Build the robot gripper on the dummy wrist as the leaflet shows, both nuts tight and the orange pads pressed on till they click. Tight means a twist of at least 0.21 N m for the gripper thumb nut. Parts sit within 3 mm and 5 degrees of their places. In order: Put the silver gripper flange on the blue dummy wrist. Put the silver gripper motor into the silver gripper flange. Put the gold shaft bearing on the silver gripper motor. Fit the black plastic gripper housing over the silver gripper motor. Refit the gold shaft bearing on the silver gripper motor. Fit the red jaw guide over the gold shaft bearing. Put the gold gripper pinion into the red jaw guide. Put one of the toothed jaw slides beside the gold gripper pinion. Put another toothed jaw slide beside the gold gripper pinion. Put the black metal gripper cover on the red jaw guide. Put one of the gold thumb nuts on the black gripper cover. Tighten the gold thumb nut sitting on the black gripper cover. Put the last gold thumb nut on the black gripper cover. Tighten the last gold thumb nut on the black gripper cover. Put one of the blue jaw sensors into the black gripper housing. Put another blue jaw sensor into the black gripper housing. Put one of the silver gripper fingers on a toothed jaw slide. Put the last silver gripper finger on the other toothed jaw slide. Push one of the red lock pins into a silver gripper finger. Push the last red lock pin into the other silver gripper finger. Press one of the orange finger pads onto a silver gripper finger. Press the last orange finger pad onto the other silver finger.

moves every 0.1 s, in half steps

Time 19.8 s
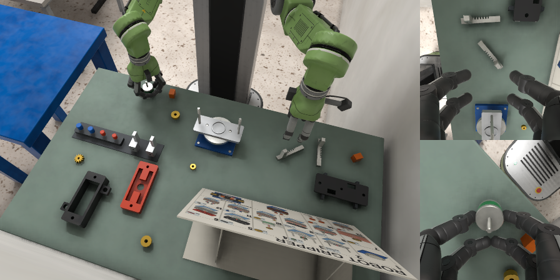C561 R447693405500600500588500548030t519477646i518523646m482507639r482495639e455633482 L553662352500600500471500404050t518533647i518467647m482467647r482533647e550620427

Rt500522492i500470488m500490497r500510497 Lt500502501i500497501m500497501r500503501
Lt500513503i500487503m500487503r500513503
Lt500525503i500473502m500473502r500527502
Lt500535500i500469500m500469500r500531500
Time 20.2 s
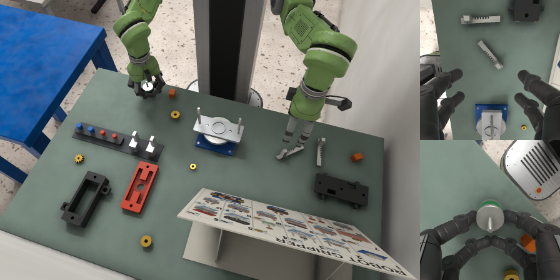C561 R447693405500600500588500548029t519478646i518523646m482507641r482495641e455633482 L553662352500600500471500404085t518551650i518449650m482449650r482551650e550620427

Lt500526498i500471497m500471497r500529497
Lt500515497
Lt500508497
hold
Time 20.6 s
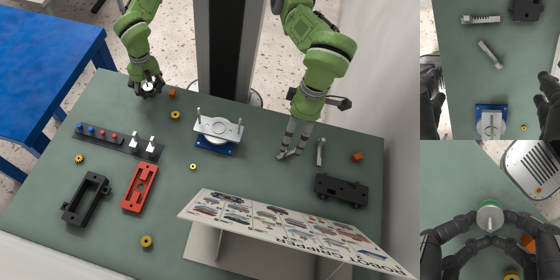C561 R447693405500600500588500548029t519478646i518523646m482507641r482495641e455633482 L553662352500600500471500404126t518573647i518427647m482427647r482573647e550620427

Lt500503499
Rt500519493i500472489m500492496r500507496 Lt500499500
R504486501t500516495i500475491m500495498r500504498
R508466499t500515495i500477492m500497499r500503499 Lt500499500
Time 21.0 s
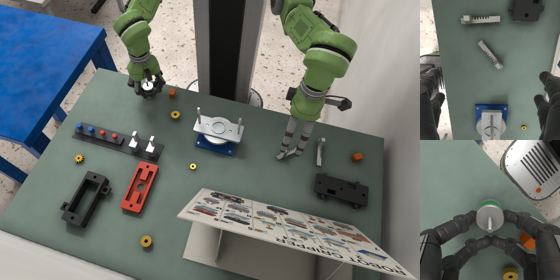C561 R447691405500600500588500548030t519477646i518523646m482507641r482495641e455633482 L553662352500600500471500404126t518574646i518427647m482427647r482574647e550620427

R532456492500492500500t500514495i500479492m500498499r500502499
R569456480500480500500i500480494m500499500r500501500
R597458469500474500500t500513496i500481494m500501500r500499500
R609458464501470498500i500482494
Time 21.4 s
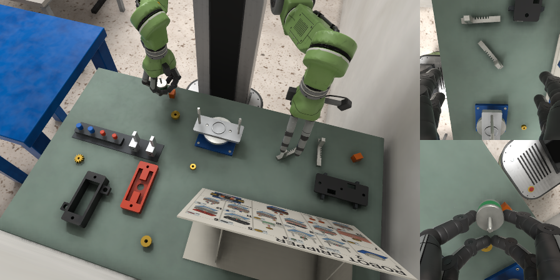C561 R467680399499600500578501563030t519477646i518523646m482508642r482493642e455631474 L553662353500600500471500404126t518574646i518427647m482427647r482574647e550620427

R616460461501468498500t500512496
R621466462501468498500
R621476462501468498500i500483494r500499500
R622484461498466499500
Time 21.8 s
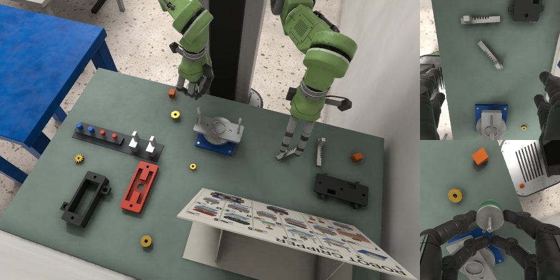C561 R490675391499600500562501578030t519477646i518523646m482508642r482493641e460629462 L553662352500600500471500404126t518574646i518427647m482427647r482574647e550620427

R618492453498464499500i500482494
R612498440500462497500
R576500422500464497500t500513496r500501500
R527500407498468496500
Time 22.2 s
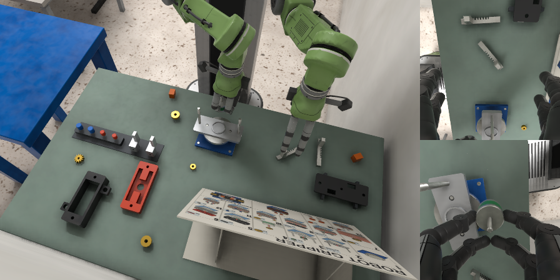C561 R510676376498600501539500592030t519477647i518523646m482508641r482493641e473624445 L554662352500600500471500404126t518574646i518427647m482427647r482574647e550620427

R495500415498476496500
R482500438497484498500
R485500468498492499500
R491500488
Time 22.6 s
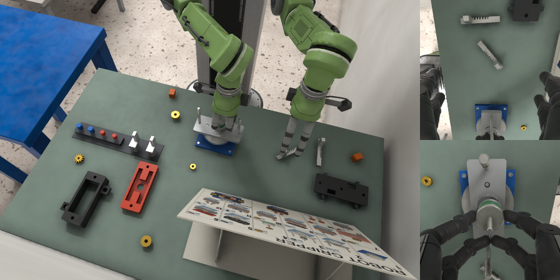C561 R508676365500600501529499596030t519477647i518523646m482508641r482493642e475619434 L553662352500600500471500404126t518574646i518427647m482427647r482574647e550620427

hold
R499496502497500500500
Rt500512496i500483494m500501500r500499500
R499498502
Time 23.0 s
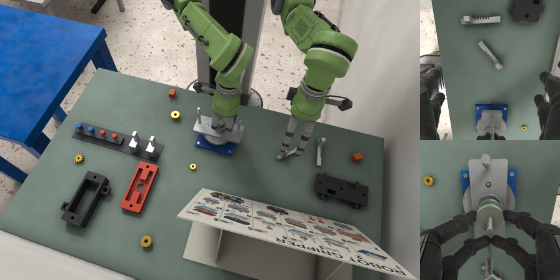C561 R508676364499600500529501596030t519477647i518523646m482509641r482493642e475619434 L554662352500600500471500404126t518574646i518427647m482427647r482574647e550620427

hold
hold
R498498503i500481494m500499500r500501500
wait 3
R499502502
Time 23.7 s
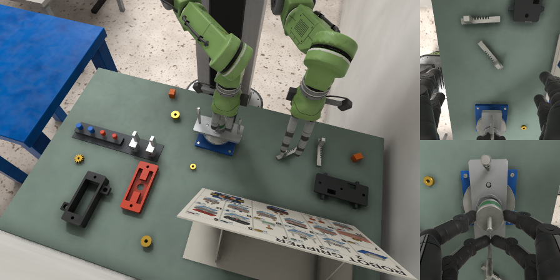C561 R508676364499600500529501596030t519477647i518523646m482508642r482493642e475619434 L554662352500600500471500404126t518574646i518427647m482427647r482574647e550620427

R497506500
R496506502i501482494
R496506502
R499508502
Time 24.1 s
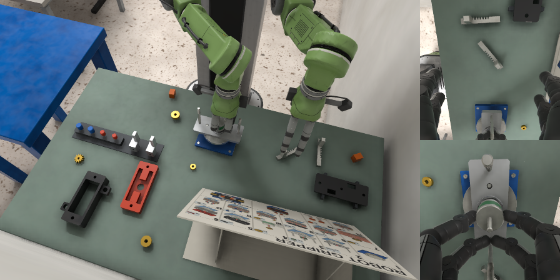C561 R508678364499600500529500596030t519477647i518523646m482508642r482493642e475620434 L554662352500600500471500404126t518574646i518427647m482427647r482574647e550620427

R499508502
R499508502i501483494m500501500r500499500
R498508503501500498500
R498506503
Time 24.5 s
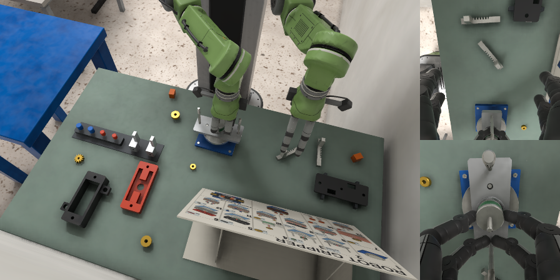C561 R508680364500600500529500596030t519477647i518523646m482509642r482492642e475620434 L554662352500600500471500404126t518574646i518427647m482427647r482574647e550620427

hold
R498498503t500513496i501481494m500498500r500502500
hold
hold
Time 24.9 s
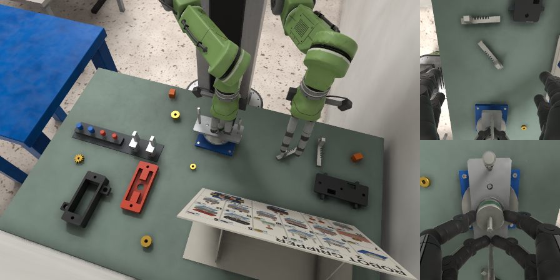C561 R508680364500600500529500596030t519477646i518523646m482508642r482493642e475620434 L554662352500600500471500404126t518574646i518427647m482427647r482574647e550620427

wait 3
R499498504t500506499i500490498
R499496504t500501500i500499500m500500499r500500499
Rt500499500i500501500m500501500r500499500
R499498502t500499499i500502499m500502500r500498500
Rt500498500i500502500m500503501r500497501
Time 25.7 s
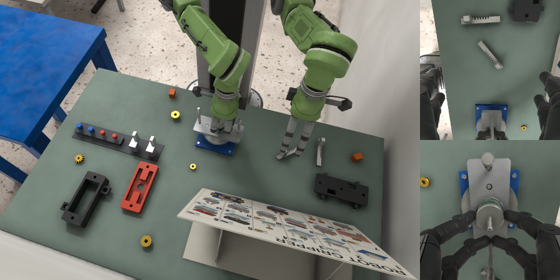C561 R508680364500600500529500596034t519475647i518525647m482509642r482493642e475620434 L554662352500600500471500404126t518574646i518427647m482427647r482574647e550620427

R499494502t500498500i500502500m500504501r500496501 Lt500496500i500502500m500502500r500498500
R499478502t500492500i500508500m500515503r500484503 Lt500491500i500508500m500508500r500492500
R498460503500498500500t500499500i500502500m500511503r500488503 L496498502500498500500t500488500i500512500m500512500r500488500
R493444502500496500500t500495500i500506500m500516503r500483503 L481498495500488500500t500489500i500511500m500511500r500489500
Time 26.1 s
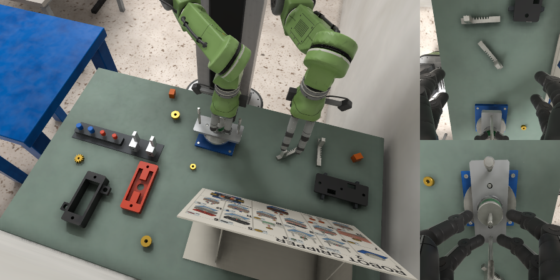C561 R508675364500600500528500596044t519470647i518531647m482519644r482481644e475619434 L553662352500600500471500404115t518565647i518434647m482434647r482566647e550620427

R482436501500488500500t500492500i500509500m500516502r500483502 L461498488500476500500t500492500i500510499m500511499r500489499
R446442498500466500500t500485500i500515500m500520502r500480502 L437498476500458500500t500494500i500511499m500511499r500489499
R409452493500442500500t500482500i500518500m500521501r500479501 L417498466500442500500t500496500i500511500m500511500r500489500
R388462491500428500500t500488500i500513500m500516500r500484500 L400496460498432499500t500495500i500512500m500512499r500488499
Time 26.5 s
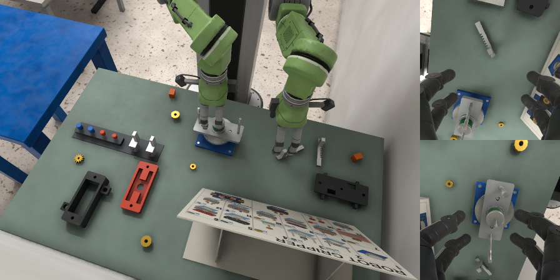C561 R497663363501600499504501600070t519457647i518543647m482539647r482461647e470615435 L541663347500600501502501400092t518556647i518447646m482448646r482552646e547621420

R379470492502424501500i500506500 L392498459498428499500t500494500i500513495m500513495r500487495
R377482492502422501500 L390502460499424502500t500492500i500512492m500512491r500488491
R377494492500420503500 L390508465499420502500t500491500i500512486m500513485r500487485
R378502494500420503500 L392524479499420502500t500491496i500511488m500511488r500489488
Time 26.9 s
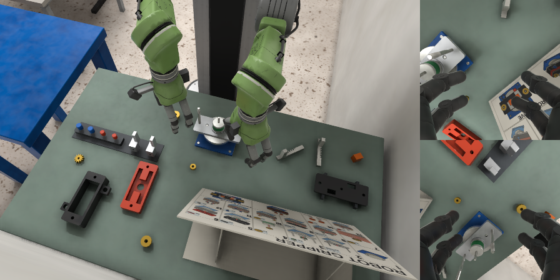C561 R470659360501600500447501585082t519451647i518549647m482548646r482452646e460611436 L517664337501600501556500417068t518547647i518463639m482464638r482536638e537622408

R381506493500420503500 L395540494498418503500t500491493i500511492m500511493r500489493
R388510494499426502500 L403558513496420502500t500491489i500509497m500503498r500497498
R402514495499436502500 L415570528497426500500t500488487i500503499m500505500r500495500
R428510497499452502500 L429570533498434503500t500489491i500503500
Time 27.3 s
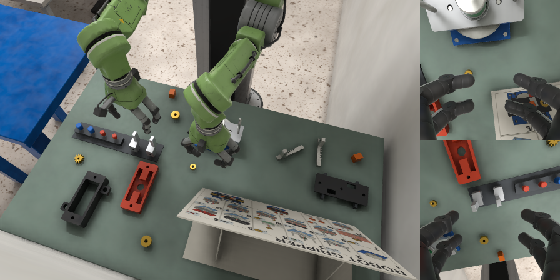C561 R446661358501600500410501544082t519451647i518549647m482549646r482451646e451608435 L495676338501600501593499464044t518535636i518474631m482473631r482528631e528626406

R454506500499470502500 L441562530498444503500t500491495
R479502501499486502500 L459548524498460503500t500494499i500502500r500498500
L475532516498474503500t500504503i500504498m500504498r500496498
R502498501 L490516510499486502500t500498500i500501500m500501500r500499500
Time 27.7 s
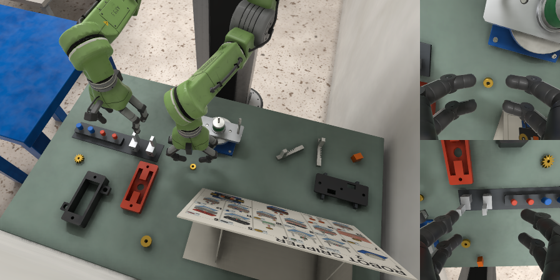C561 R439662358500600500405501530082t519451647i518549647m482549646r482451646e449608434 L485687343500600500600500495034t518526632i518476631m482476631r482524631e525628409

hold
hold
L502498501i500499500m500499500r500501500
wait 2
R502498501
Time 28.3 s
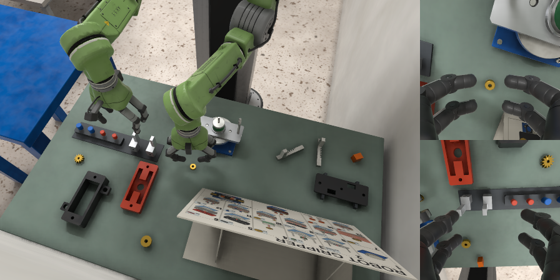C561 R439662358500600500405500531082t519451647i518549647m482549646r482451646e449608434 L485688343500600500600500497032t518524631i518476631m482476631r482524630e525628409

R503498502
R503498502 L502496504
hold
hold
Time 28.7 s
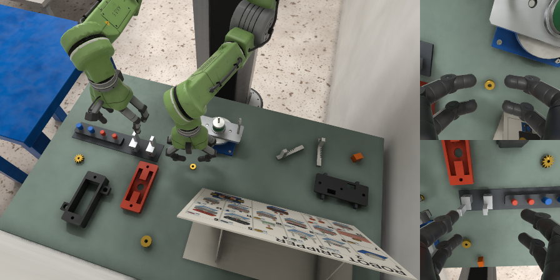C561 R440662358500600500405500531082t519451647i518549647m482549646r482451646e449608434 L485687344500600500600500497032t518524631i518476631m482476630r482524630e525628409

L502500501
L502508501
L502524501
L500536500
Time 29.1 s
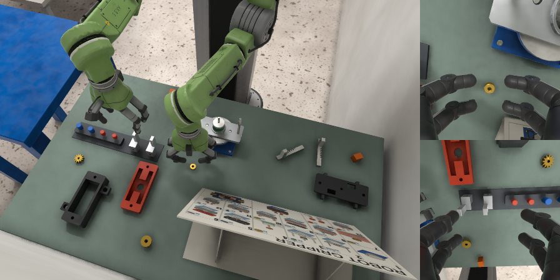C561 R440662358500600500405500531082t519451647i518549647m482549646r482451646e449608434 L485691343500600500600500497032t518524631i518476631m482476630r482524630e525628409

L502544501
L502542501
L502534501
L502522501499500502500t500494500i500506500m500505500r500495500
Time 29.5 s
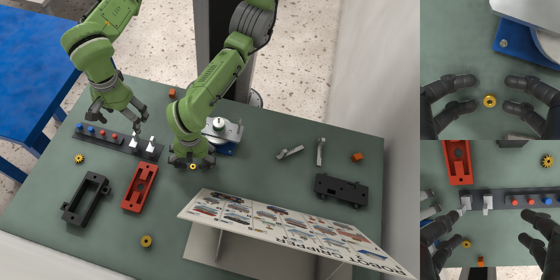C561 R440662358500600500405500531082t519451647i518549647m482549646r482451646e449608434 L485700343500600501600500497032t518524631i518476631m482476630r482524630e525628409

L502512504t500489500i500511500m500511500r500489500
Lt500488500i500512500m500512500r500488500
Lt500501499i500501499m500501499r500499499
Lt500501499i500503498m500503498r500497498
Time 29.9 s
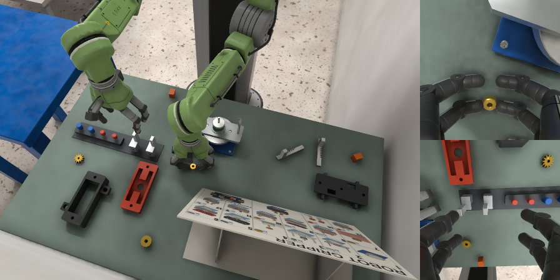C561 R440662358500600500405500531082t519451647i518549647m482549646r482451646e449608434 L485701343500600500600500497014t518516630i518485630m482484630r482516630e525629409

Lt500500497i500503496m500505496r500495496
L502500501t500499499i500503498m500503498r500497498
Lt500499500i500502500m500503499r500497499
Lt500499501i500501501
Lt500499500m500504499r500496499
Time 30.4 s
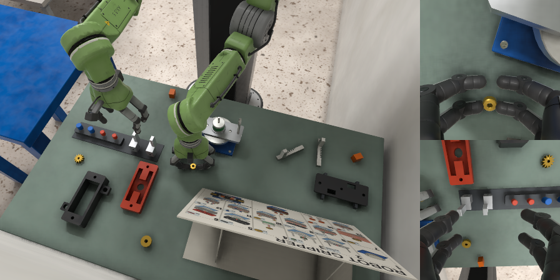C561 R440662358500600500405500531082t519451647i518549647m482549646r482451646e449608434 L485701343500600500600500497010t518514629i518488629m482485629r482515629e525629409

Li500501500
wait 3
Li500501499m500504498
Lt500499500i500502499m500505498r500495498
hold
L500486503
L502466504500496500500m500505498
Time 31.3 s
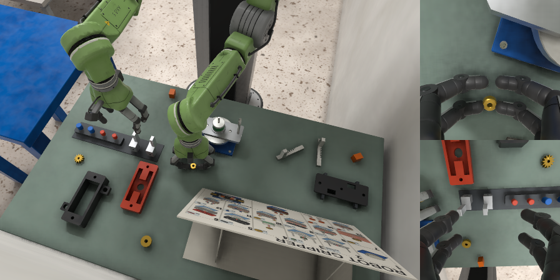C561 R440662358500600500405500531082t519451647i518549647m482549646r482451646e449608434 L485700343500600500600500497007t518513629i518490628m482485629r482515629e525629409

L507438511500484500500
L517410524500464500500
L525392537500444500500
L530386546501428498500m500505498
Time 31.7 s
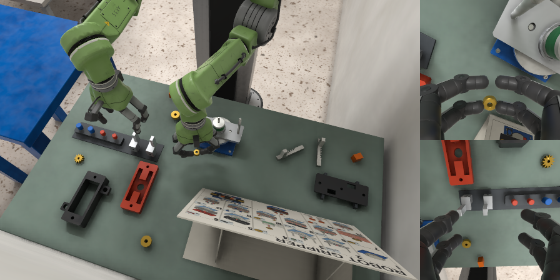C561 R440662358500600500405500531082t519451647i518549647m482549646r482451646e449608434 L488682348499600499597501523006t518513629i518491628m482485629r482515629e528631414

L532402553503418500500
L536434558503408500500r500495498
L536466558503406500500
L535490555503410500500
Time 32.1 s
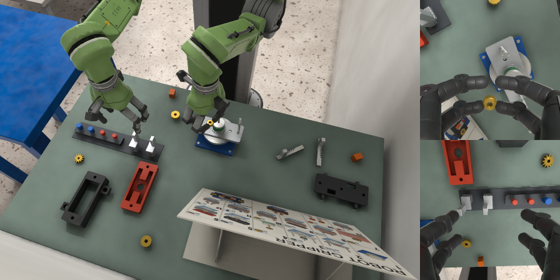C561 R440662358500600500405500531082t519451647i518549647m482549646r482451646e449608434 L495666360499600499562502578006t518513629i518491628m482485629r482515629e533632422

L528508545504428498500
L519520528502456497500
L509520515501480498500
L504510505500492500500
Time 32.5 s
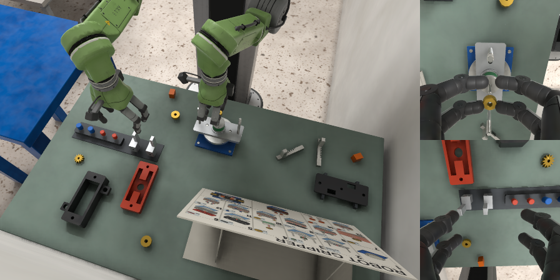C561 R440662358500600500405500531082t519451647i518549647m482549646r482451646e449608434 L500669367500600500529501596006t518513629i518491628m482485629r482515630e537634429

Le504472505
Le502470504
L500500503
Le502470504
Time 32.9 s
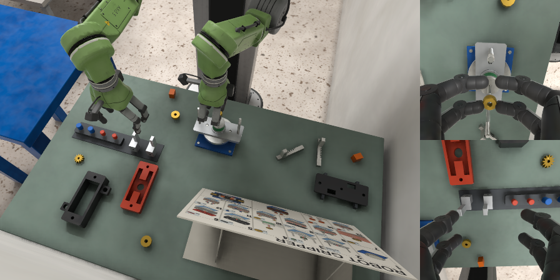C561 R440662358500600500405500531082t519451647i518549647m482549646r482451646e449608434 L500670367500600500528501596006t518513629i518491628m482485629r482515630e537635429

Le503470502
hold
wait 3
L500500503502500501500
L500502503502500504500
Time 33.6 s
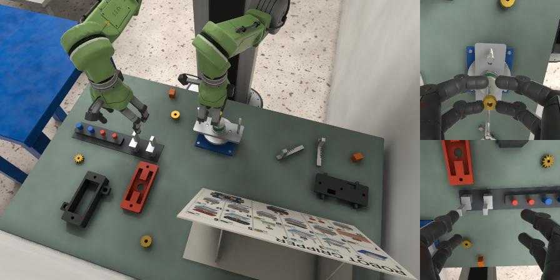C561 R440662358500600500405500531082t519451647i518549647m482549646r482451646e449608434 L500670367499600500528500596006t518513629i518491628m482485629r482515630e537635429

L502502501502500504500
L500502500502500504500
L499502502501500506500e501498498
L499502502501500506500e503496500
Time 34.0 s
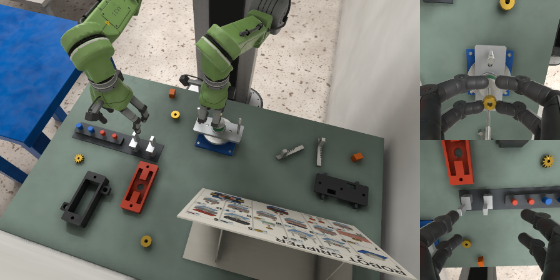C561 R440662358500600500405500531082t519451647i518549647m482549646r482451646e449608434 L499671367495600502528500596006t518513629i518491628m482485629r482515630e538635429

L502502501501500506500e503496500
L502502501501500506500e503498500
L500504503502502504500
L500508503
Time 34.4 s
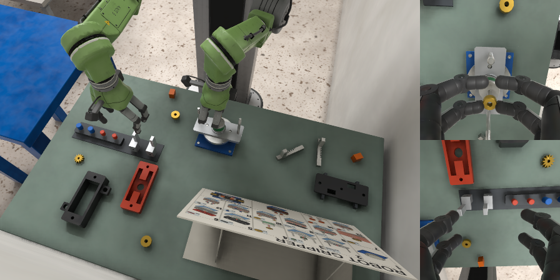C561 R440662358500600500405500531082t519451647i518549647m482549646r482451646e449607434 L499672367492600503529499596006t518513629i518491628m482485629r482515630e539635429

L500510500
L500510500
L500510503
L500510503
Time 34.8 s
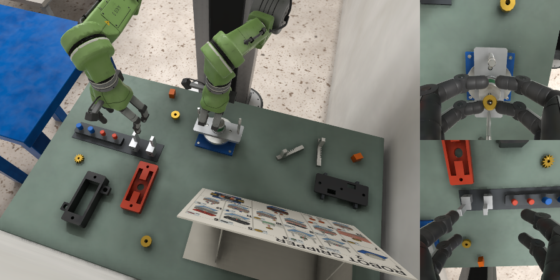C561 R440662358500600500405500531082t519451647i518549647m482549646r482451646e449607434 L499674367492600503529499596006t518513629i518491628m482486629r482514629e539636429

L500512503
L500512503
L502498501
L500496503
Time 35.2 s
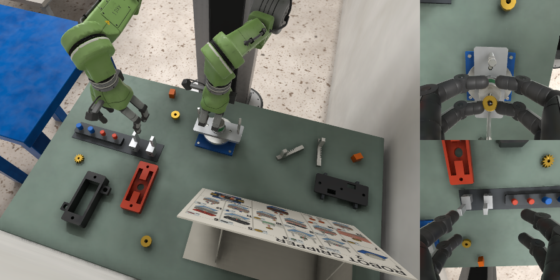C561 R440662358500600500405500531082t519451647i518549647m482549646r482451646e449607434 L499675367492600503529500596006t518513629i518491628m482486629r482514629e539636429

hold
hold
hold
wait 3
L500504503
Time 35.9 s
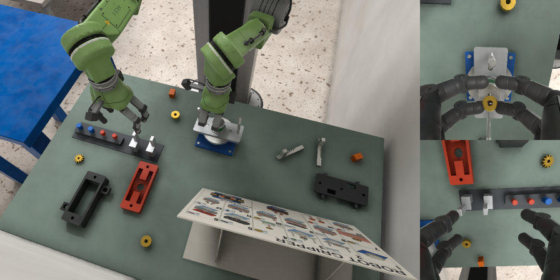C561 R440662358500600500405500531082t519451647i518549647m482549646r482451646e449607434 L499675367492600503529499596006t518513629i518491628m482486629r482514629e539636430

L500510503
L500512503
L500514503
L500516503
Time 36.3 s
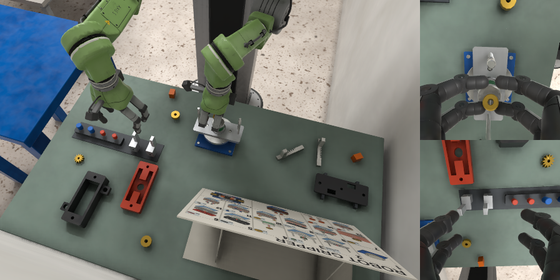C561 R440662358500600500405500531082t519451647i518549647m482549646r482451646e449607434 L499677367492600503529499596006t518513629i518491628m482489628r482512628e539636430

L500508500t500496499i500503499m500505499r500495499
L500506503
L500506503i500503500
Lt500498500i500503500m500503500r500496500
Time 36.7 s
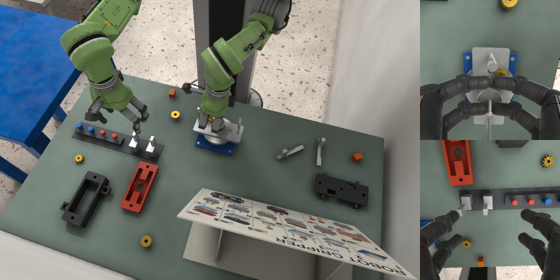C561 R440662358500600500405500531082t519451647i518549647m482549646r482451646e449607434 L499679367492600503529499596000t518510628i518493627m482491627r482509627e540637430

Lt500502502i500495503m500497503r500503503
Lt500502503i500495504m500497504r500503504
Lt500502502i500495503
hold
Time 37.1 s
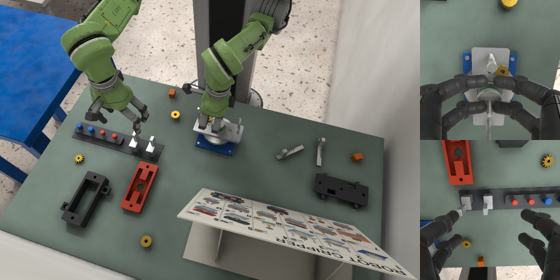C561 R440662358500600500405500531082t519451647i518549647m482549646r482451646e449607434 L499679367492600503529499596006t518511630i518489630m482489630r482511630e540637430

Lt500501500m500498501r500502501
Lt500507500i500493500m500492501r500508501
Lt500512500i500488500m500484501r500516500
Lt500514500i500485500m500479500r500521499
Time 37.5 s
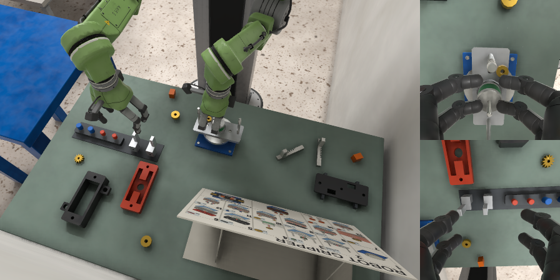C561 R440662358500600500405500531082t519451647i518549647m482549646r482451646e449607434 L499679367492600503529499596022t518520631i518481631m482481630r482520631e540637430

Lm500481500r500519499
Lm500488500r500510500
Lm500501500r500499500
Lm500506500r500495501
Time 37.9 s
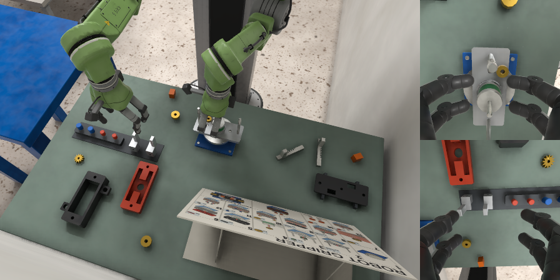C561 R440662358500600500405500531082t519451647i518549647m482549646r482451646e449607434 L499679367492600503529499596038t518527630i518473631m482468631r482531630e540637431

Lr500494500
L500486503
L502470501
L510460497500510500500
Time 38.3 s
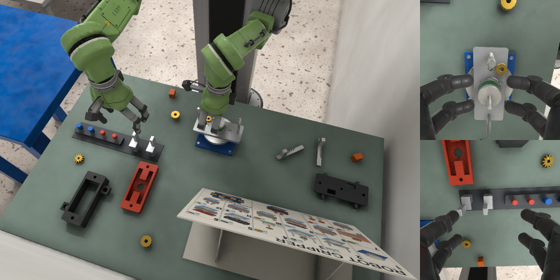C561 R440662358500600500405500531082t519451647i518549647m482549646r482451646e449607434 L500675367492600503530500595038t518527630i518473631m482473631r482527630e539636430

L523458493498528499500
L544460486500550497500
L562462480498572496500
L571460474498586496500
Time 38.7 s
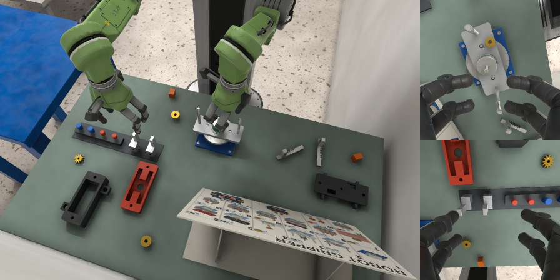C561 R440662358500600500405500531082t519451647i518549647m482549646r482451646e449607434 L510666363495600504568500574038t518527630i518473631m482473631r482527630e540631428

L574460474496590495500
L575460475495590496500
L575460475495590496500
L571462477494584498500
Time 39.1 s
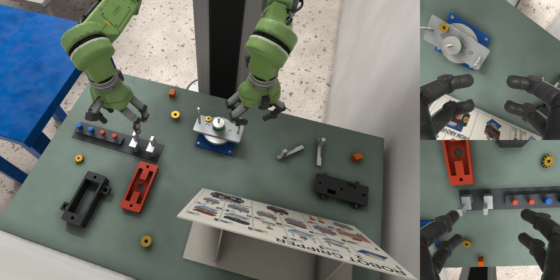C561 R440662358500600500405500531082t519451647i518549647m482549646r482451646e449607434 L527658357499600502599500515038t518527630i518473631m482473631r482527630e544621427

L564466479496578499500
L551474484497562498500
L534482489497542498500
L518488496498522499500
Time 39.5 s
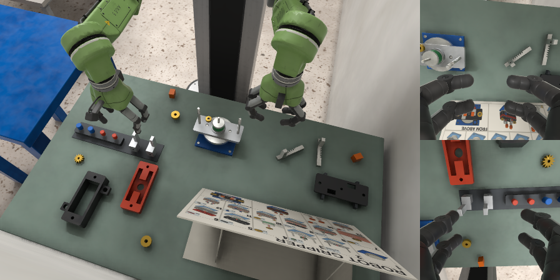C561 R440662358500600500405500531082t519451647i518549647m482549646r482451646e449607434 L537653353500600500597500474038t518527630i518473631m482473631r482527630e546615426

hold
hold
L499500502
hold
hold
